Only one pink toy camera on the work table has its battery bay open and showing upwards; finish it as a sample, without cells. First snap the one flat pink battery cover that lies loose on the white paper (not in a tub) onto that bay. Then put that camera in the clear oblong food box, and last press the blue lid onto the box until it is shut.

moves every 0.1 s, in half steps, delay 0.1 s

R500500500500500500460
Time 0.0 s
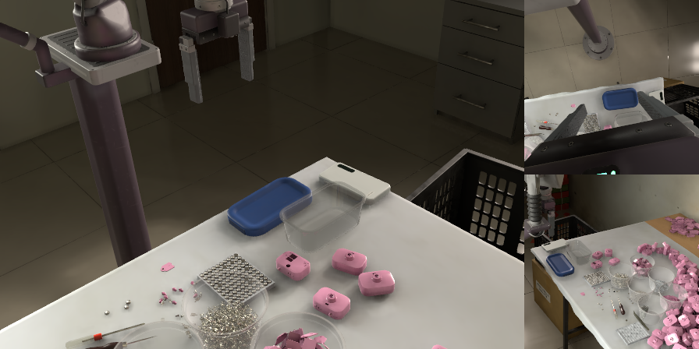C533 R476614496500600499572500569110e451493515

R498504496498504500460
R496508490498510498460
R491514482496520496460
R485522475492528494460
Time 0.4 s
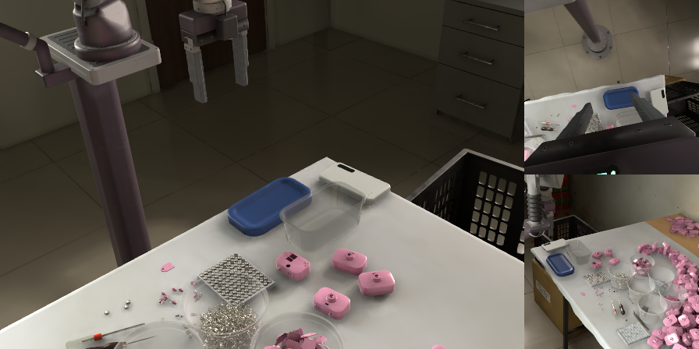C533 R475616493502600497579501561070e452494515

R481528469490534492462
R481528467490536490500
R481530465490536490500
R481530465490538490500
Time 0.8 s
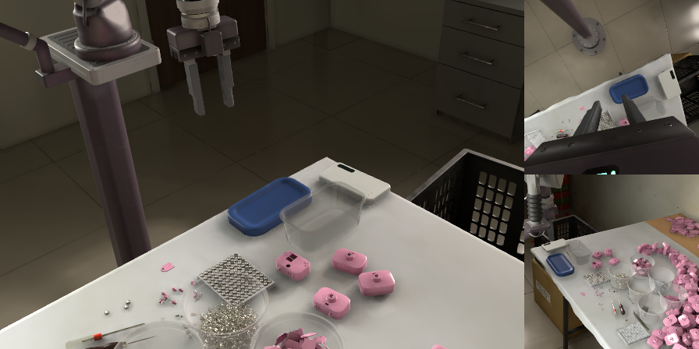C533 R472622487506599490591499542032e458497514

R481530463492538490500
R481530463494538490500
R481532463494538490500e520528447
R479534463494538488500e510530434
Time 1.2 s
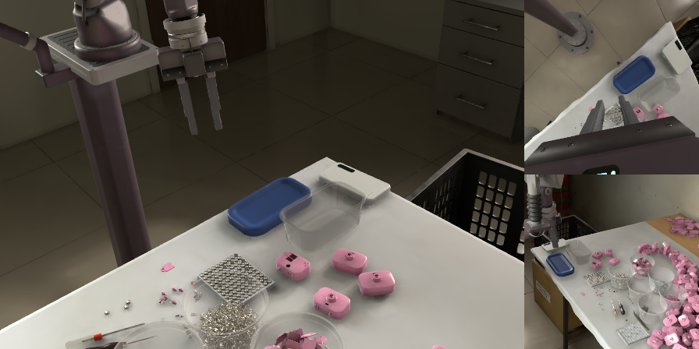C533 R467629478510598482599492512032e464503507

R481534463496538488500e501530428
R479534463498538488500e497534426
R481536463500538490500e493536426
R479538461502538490500e487538426
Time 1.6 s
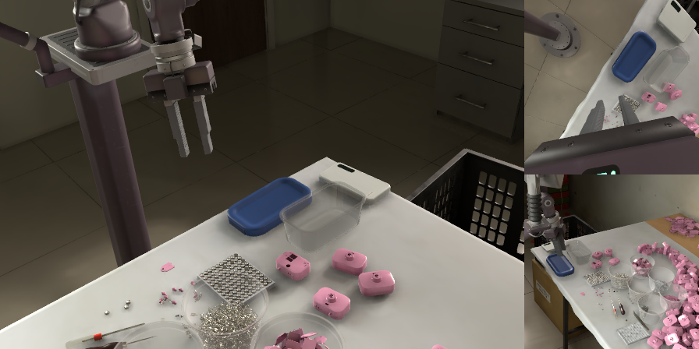C533 R463636471512597478598485488032e464510491

R478538459502538490500
R476540459504538490500
R476542459506538492500
R476544457508538494500
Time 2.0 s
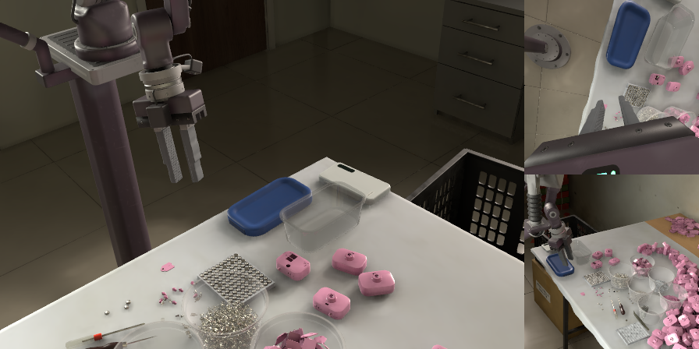C533 R458646461513597478588479458032e460519476

R476546457510536496500
R476550457514536497500
R476550457518534501500
R476548459520530507500
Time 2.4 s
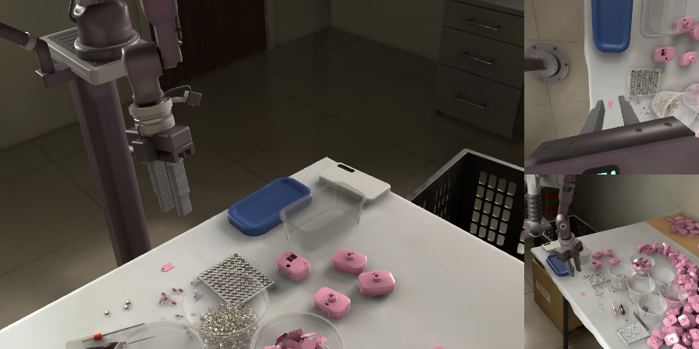C533 R453656452508599486574485435032e454527465

R479544465520526509500
R485536473518520509500
R489526478514514507500
R493518484510508506500
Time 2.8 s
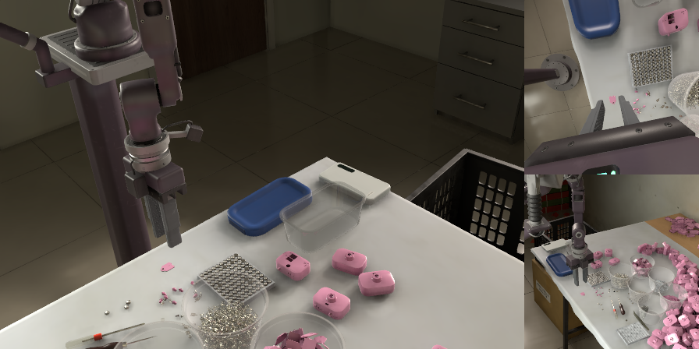C533 R450663447501600498565498424032e456535461

R496510492506504504500
hold
R500502500
hold
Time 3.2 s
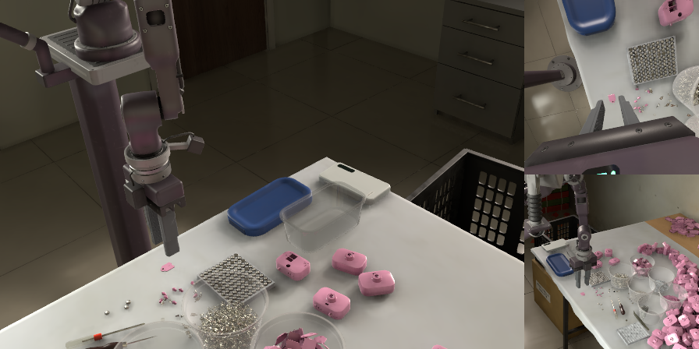C533 R450664446500600500565500424032e456537461

hold
R498516498
R498534498
R498544498
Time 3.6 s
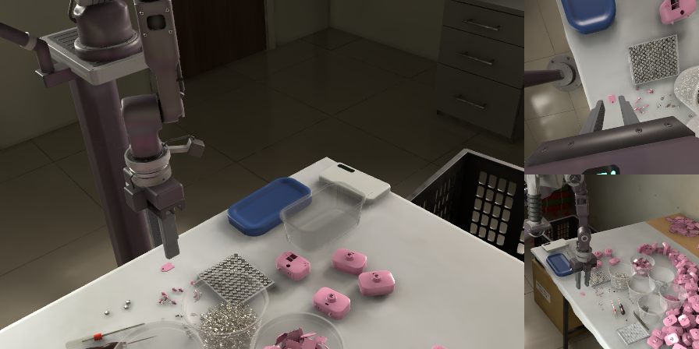C533 R450669446500600500565500424032e456541459

R498542498
R498532498
R500520500500502500500
R500512500
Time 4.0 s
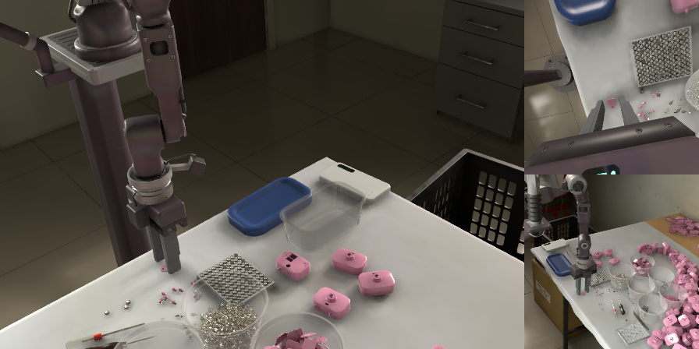C533 R449675446500600500564500423032e457547457

R500510500
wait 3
R500502500500500500480
hold
hold
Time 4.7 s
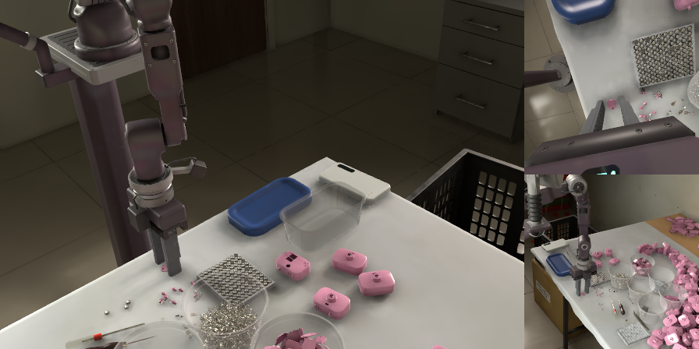C533 R449675446500600500564500423031e457548457

hold
hold
hold
R500500500
R504490498496504498500
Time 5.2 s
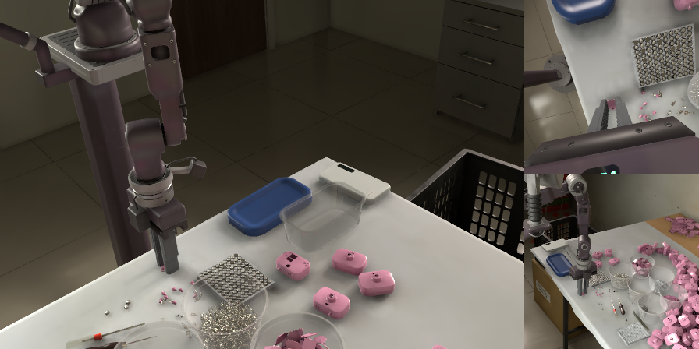C533 R449675446500600500564500423017e457548457

R508476498492512496500
R516466495488520494500
R522464493486524491500
R528466493483528487500
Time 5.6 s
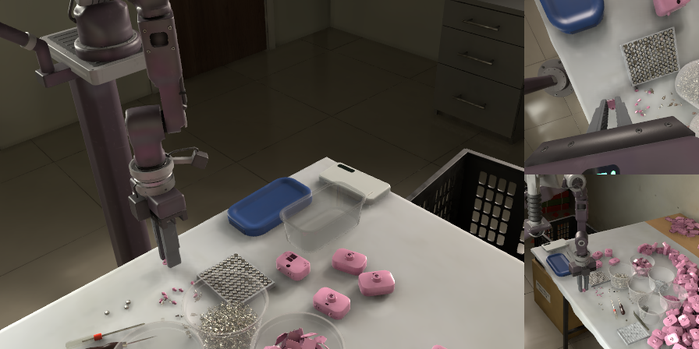C533 R453668444505599490552489415017e456542459

R532472493483530485500
R534476491483530483500e472482493
R536482493485530483500e466490487
R536486493487530480500e465498485
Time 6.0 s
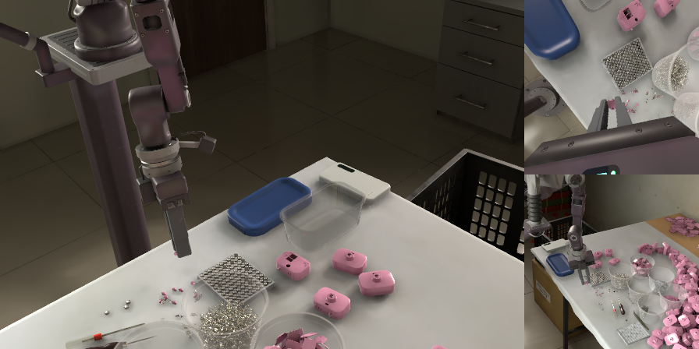C533 R459664443512597478532475409017e452538458

R536488491487530478500
R540490491491532478500
R544492490495532480500
R546496490499534484500
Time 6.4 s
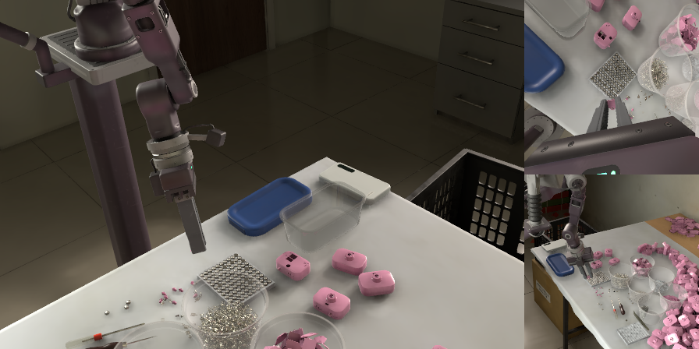C533 R467662441519593468506466406017e448539456

R546496488505534486500
R546498488510534488500
R546500490514534489500
R544504490516534495500
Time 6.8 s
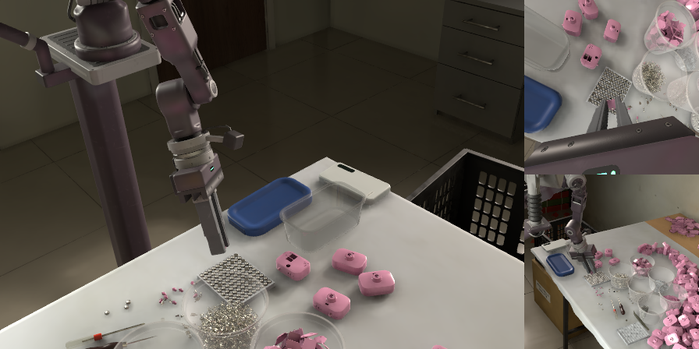C533 R478662439518593470476474406017e454539459

R544506490520534497500
R546504490520530497500
R546500488518528499500
R544498488518528503500
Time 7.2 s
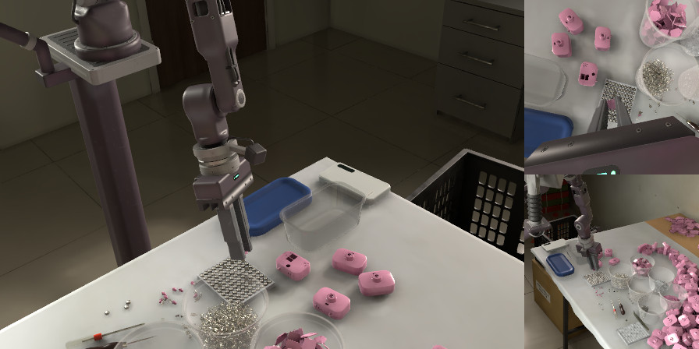C533 R487662437514597480456488411017e478542476

R540500489520530505500
R538504491520530507500
R536504491520530507500
R532504493518526509500
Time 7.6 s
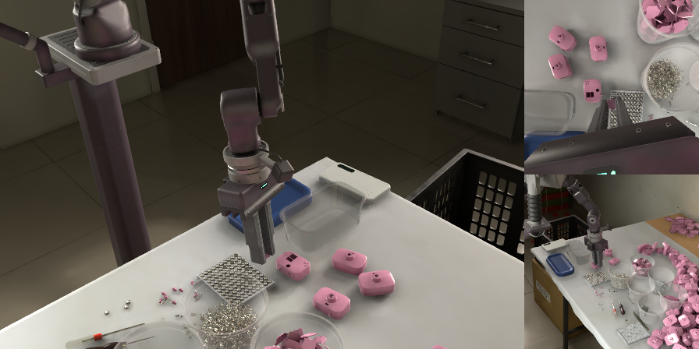C533 R494663435506599491441496420017e489555486

R526504495516522507500
R520504495510516506500
R514502495508512504500
R508502498504508502500
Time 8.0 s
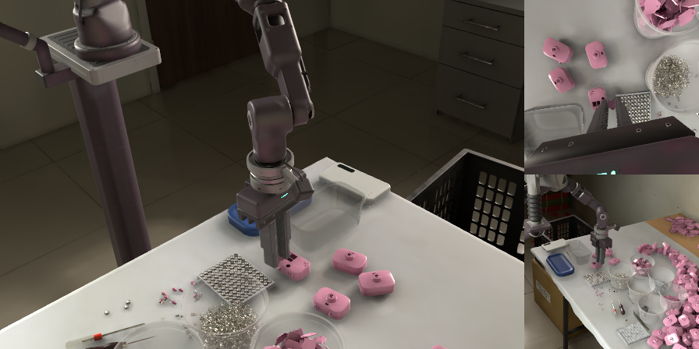C533 R499663434500600500431500428017e490562484

hold
hold
R506502512
R515506523
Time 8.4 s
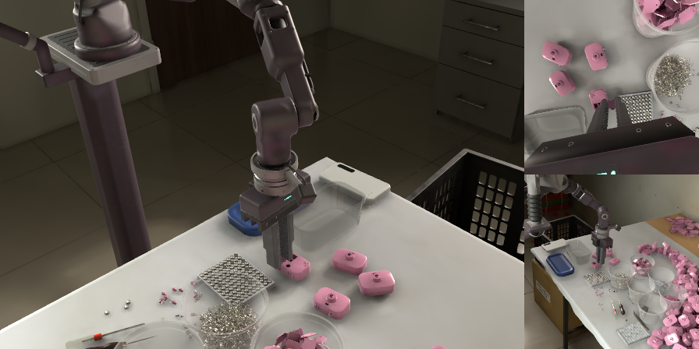C533 R500664435500600500430500429017e490563484

R519510531
R521512533
R517514525
R511514516
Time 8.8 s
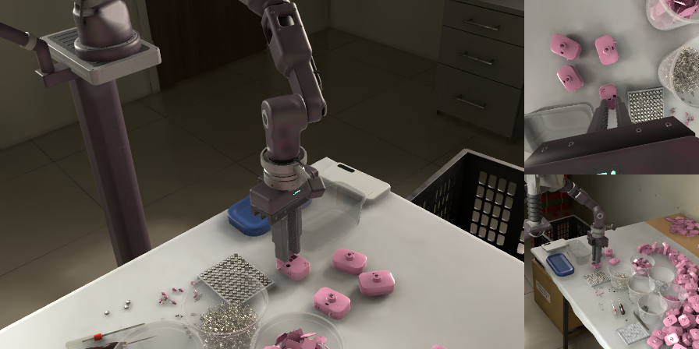C533 R504666441500600500430500429017e493563489

R504512506
R500510502
R500508500
R500506500
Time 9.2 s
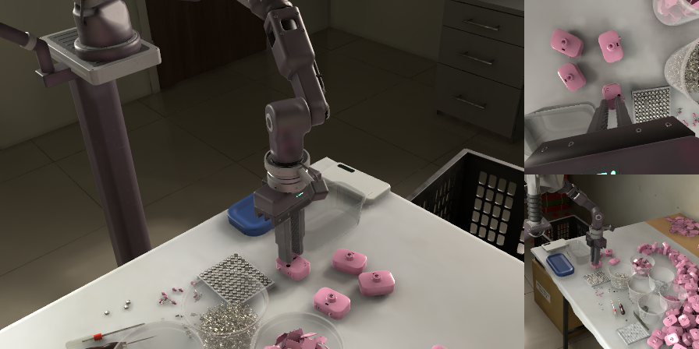C533 R504668442500600500430500429017e493565489

R500504500
R500504500500500500510
hold
hold
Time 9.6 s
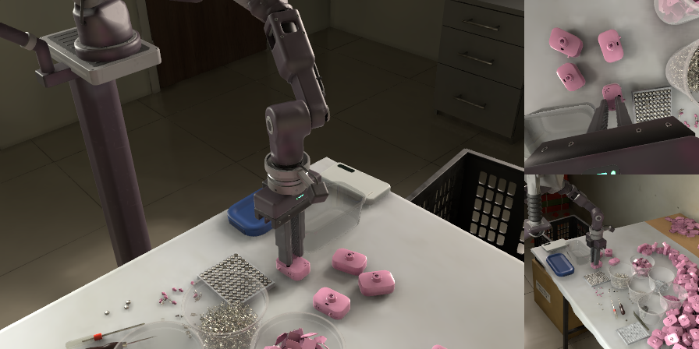C533 R504669442500600500430500429027e493565489

R500498500
R500496500
R500494500500500500492
R500494500
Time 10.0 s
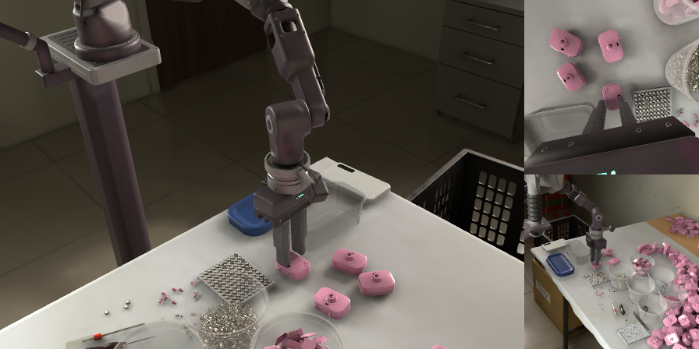C533 R504668442500600500430500429027e493565489

R500494500
R500498500
hold
hold
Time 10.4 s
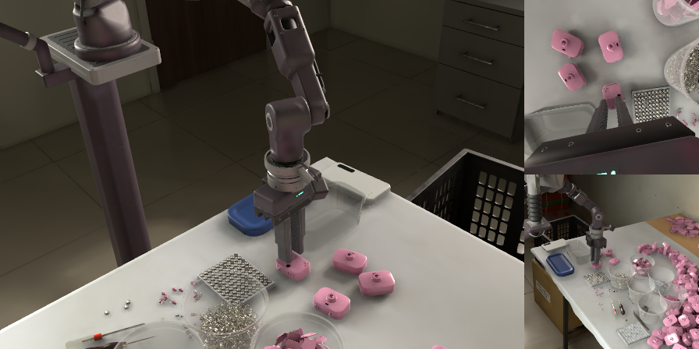C533 R504668442500600500430500429019e493564489

hold
hold
R500500498
R500500496500500500481
R500500496
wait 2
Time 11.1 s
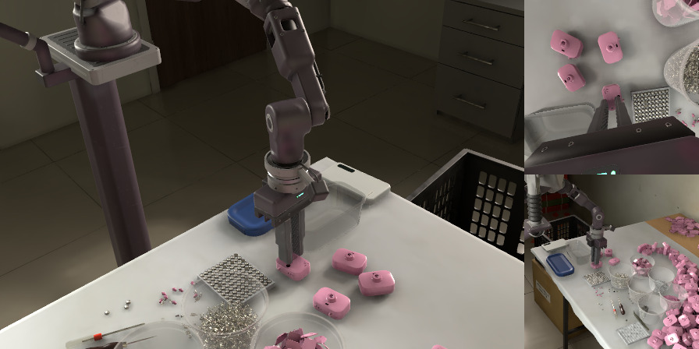C533 R504668441500600500430500429000e493564489

hold
R500504500
R500508500
R500510498
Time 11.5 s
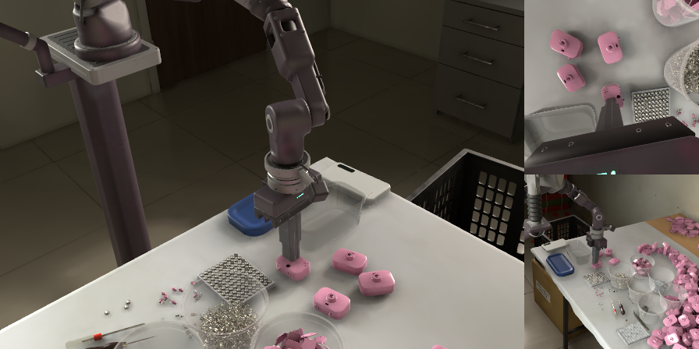C533 R504669441500600500430500429000e493565489

R500508498
R502510498
R502514498
R502516498
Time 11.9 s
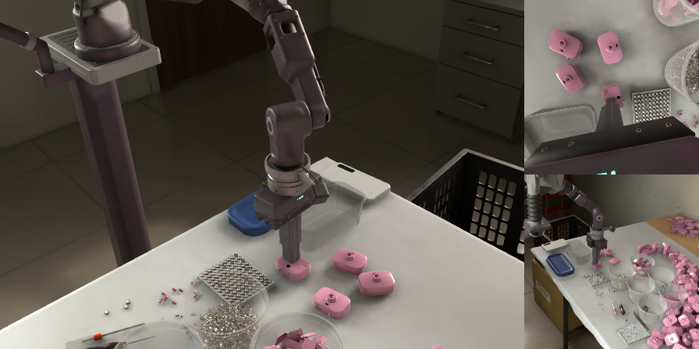C533 R504669441500600500430500429000e492566488

R504516496
R504518496
R504520496
hold
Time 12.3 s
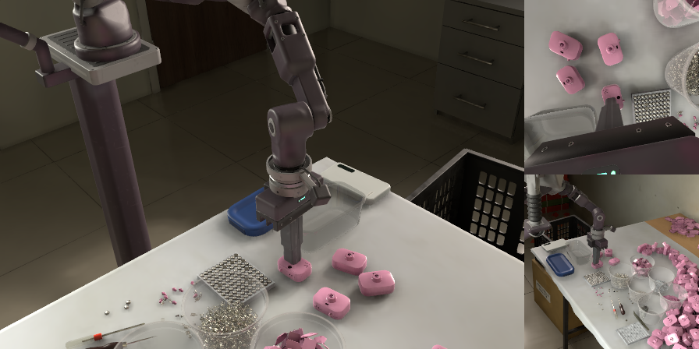C533 R505669440500600500430500429000e492566488

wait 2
R500508500
R500498500
R504492494496500494500
R506488488490500490540
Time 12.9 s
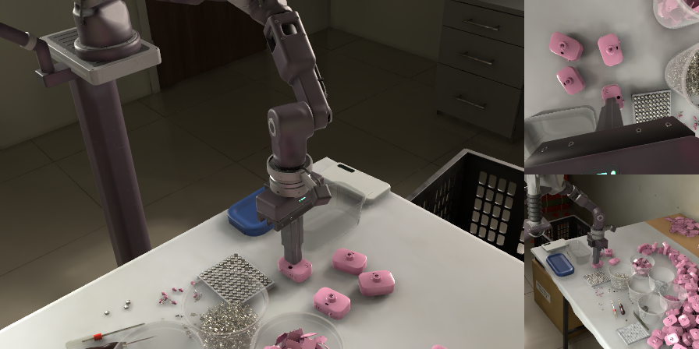C533 R505668439502600498430500429000e492565488

R507488486485500487540
R508492488485500485540
R506494490488500488540
R502496494492500492534
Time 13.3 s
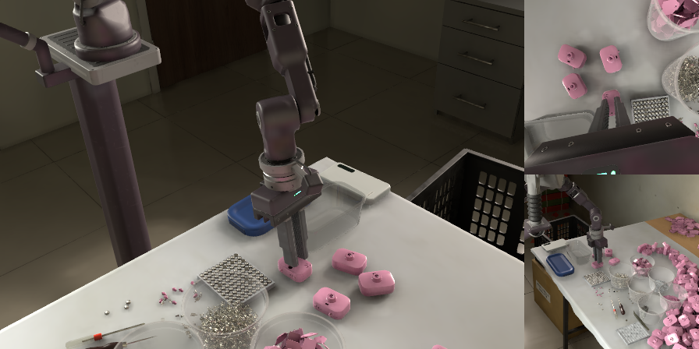C533 R507667437511599490430500429035e492559489

hold
hold
hold
R502514498
R504526498
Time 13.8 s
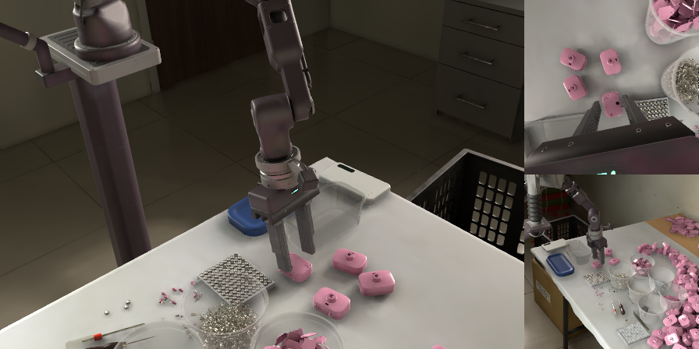C533 R507667437512599488430500429048e492559488

R504526498
R504520498e504522502
hold
hold
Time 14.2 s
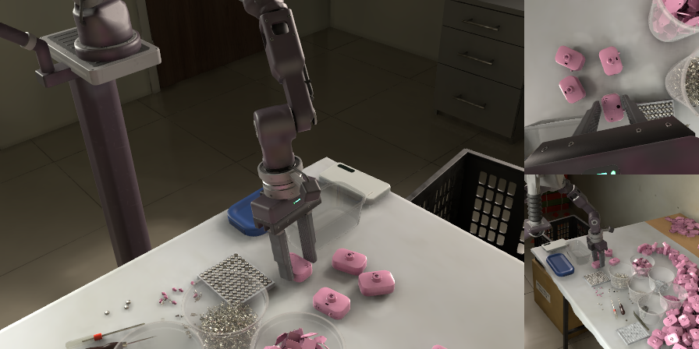C533 R507672436512599488430500429048e492564488

hold
R500500500500500500485
hold
hold
hold
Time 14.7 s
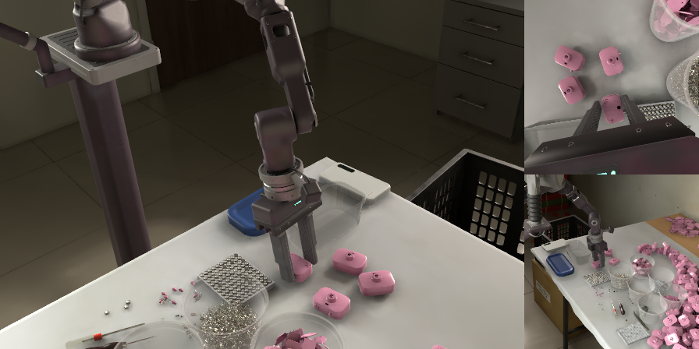C533 R508672436512599488430500429038e492564488

hold
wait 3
R500482500
R500460500
R500432502
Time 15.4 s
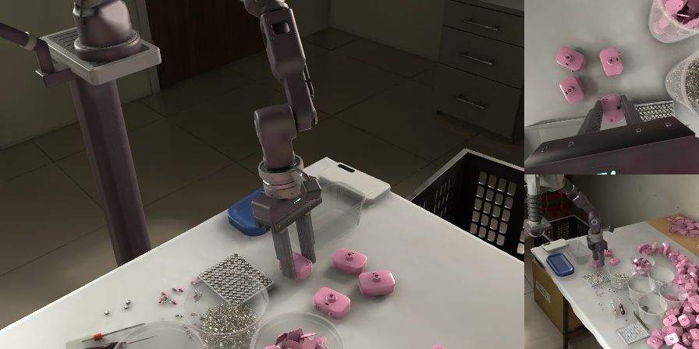C533 R508666436512598488430500428039e492560489

R504416510500502500500
R519424535500504500500
R534448567500506502500
R543476584500508502500e527480585
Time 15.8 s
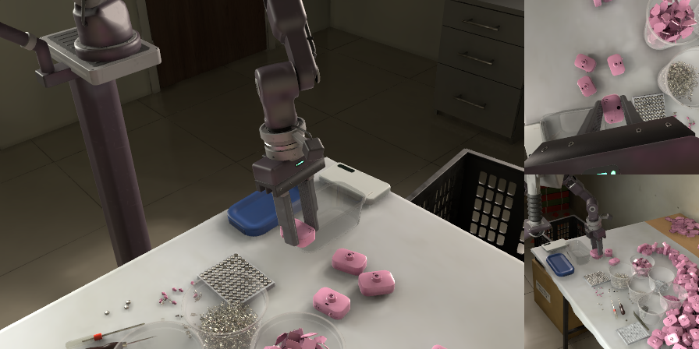C533 R511653443512598487428500430039e494548498

R545496590502508500500e527496583
R539506581502506500500
R534506567502506500500
R524504547
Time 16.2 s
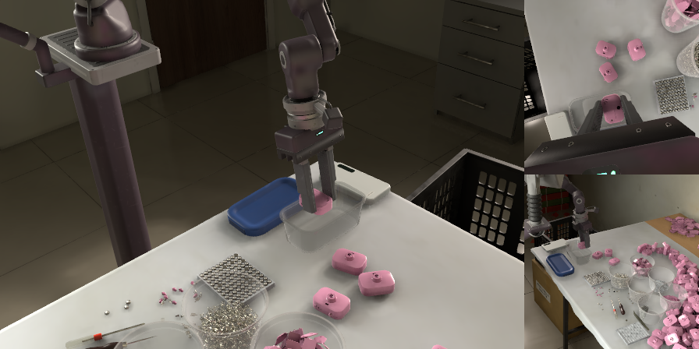C533 R520653461511599487424500435039e498548514

R517504531500502500500
R509502516
R502500506
hold
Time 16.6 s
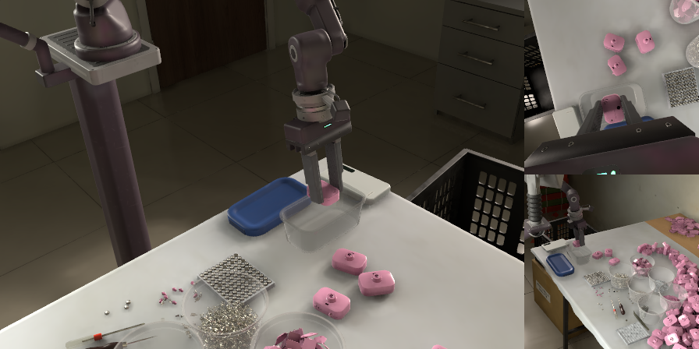C533 R521653464511598487424500435039e499548517

hold
hold
R500516500
R500534500
R502550500
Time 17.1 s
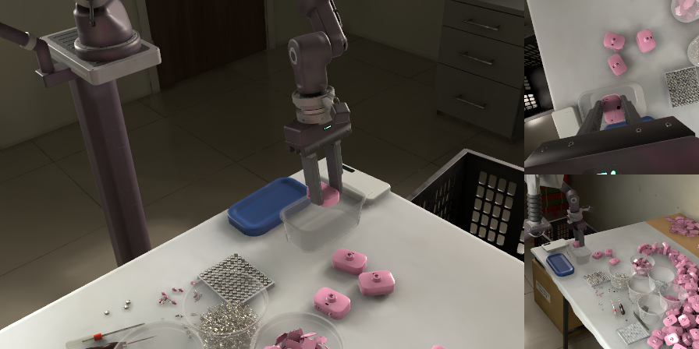C533 R522658464511599487424500435039e499550517

R500560500
R500558500500502498500
R500546500
R502532500
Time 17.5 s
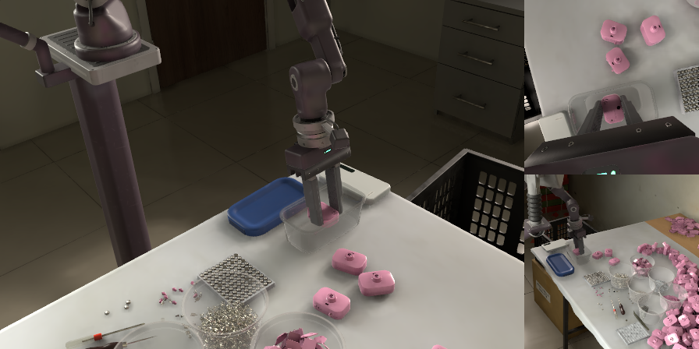C533 R522668464511598487423500436039e501558514

R500520500500500500510
R500510500
hold
hold
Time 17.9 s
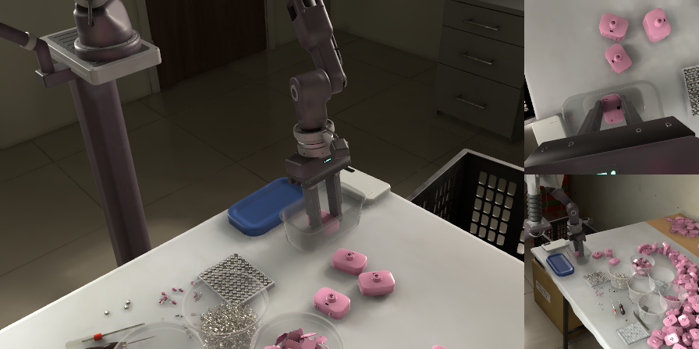C533 R522671464511598487423500436039e501561513

hold
hold
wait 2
R500480500502494500500
R500456500502488500500
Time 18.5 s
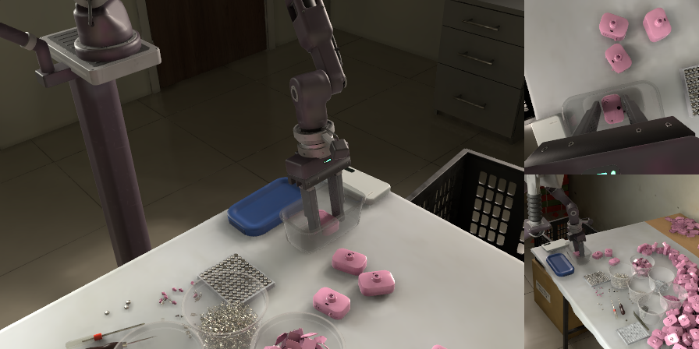C533 R522669464511599487424500434049e501559513

R498430500504480500500e488440498
R496420502504472498540e484430495
R488442508504464498540
R481472515504462498540
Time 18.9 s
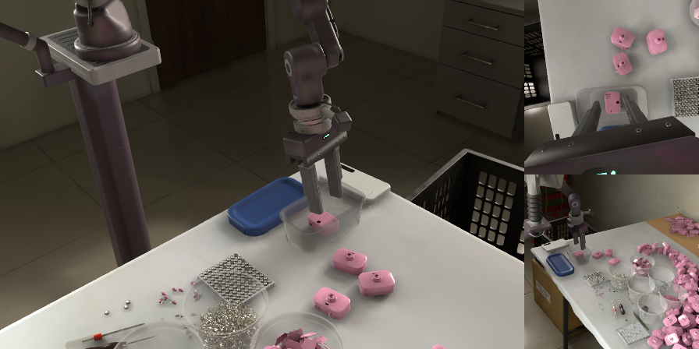C533 R521656465515599492438503421060e497546511

R477492519506460498540
R477500521506460496524
R475502521504460494500
R475502521504462494500
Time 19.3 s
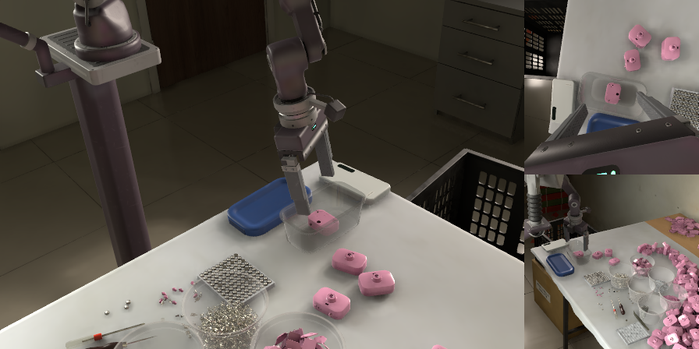C533 R516655469519598500464507407106e493539503

R475502521504460494500
R475502519504460494500
R477502519504462492500
R475502519502462492500
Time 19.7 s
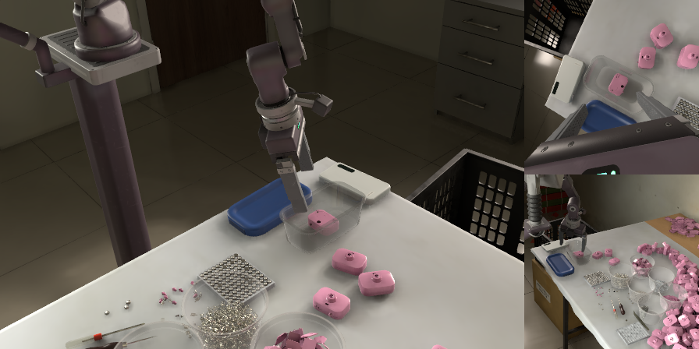C533 R510655474524597509495511401106e487535493

R475502521502462490500e470490457
R475502521502460490500
R475502521502460488500
R475502519500462488500
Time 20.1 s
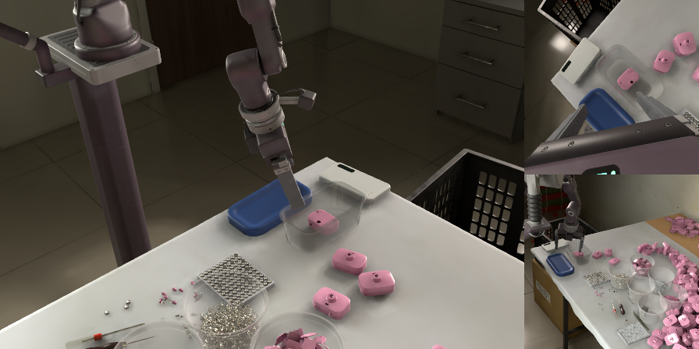C533 R505656478528595517524510403106e480534484

R475502519500464488500
R475502519499462486500
R477500519499462486500
R477500519499464486500
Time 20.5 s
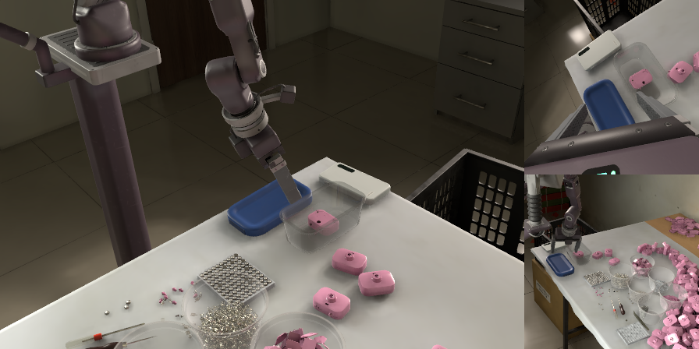C533 R500656482532592524550505413106e471534474

R479502517500470488500
R483502515500476488500
R488500510500482492500
R492500506500488494500
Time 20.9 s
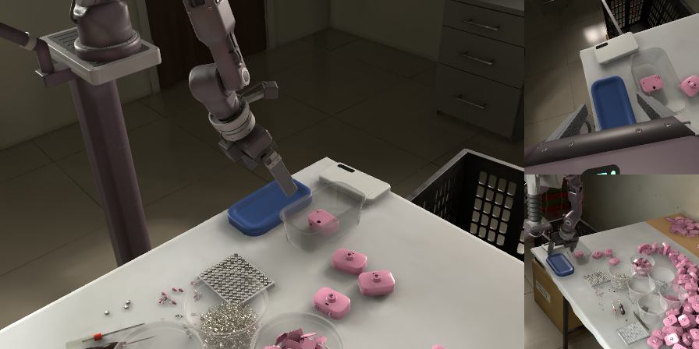C533 R496656484534589529563501423106e464536467

R496500504
R498500502
hold
hold
R500516500
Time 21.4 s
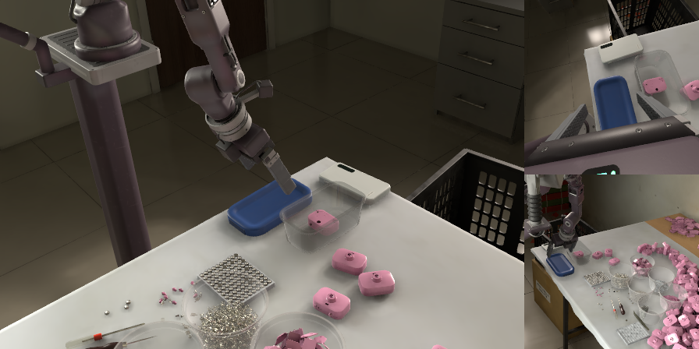C533 R496656485535589529564500423106e463536466

R500532500
R500548498
R500556498
R500556500
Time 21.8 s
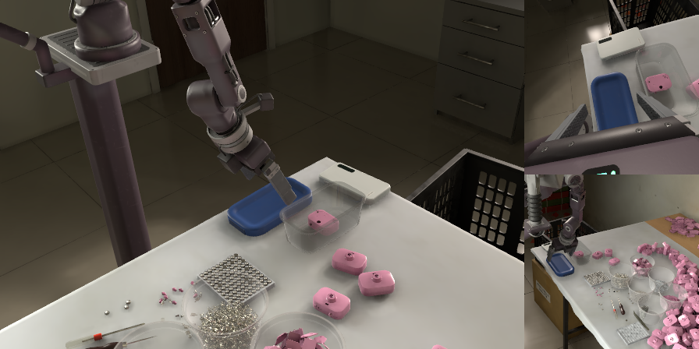C533 R496667485535589529564500423106e463545462

R500546500
R500532498
R500522500
hold
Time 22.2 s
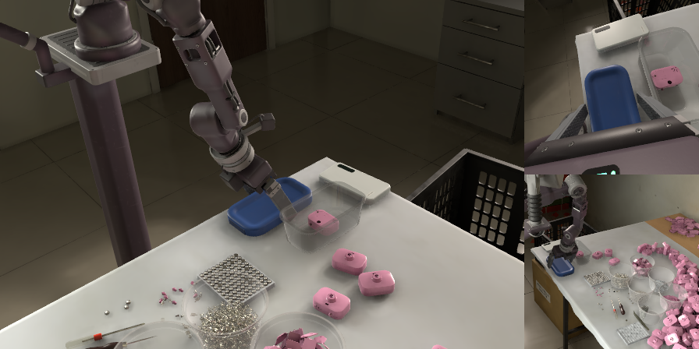C533 R496673485535589529564500423106e462553459

hold
hold
R500500500500500500480
hold
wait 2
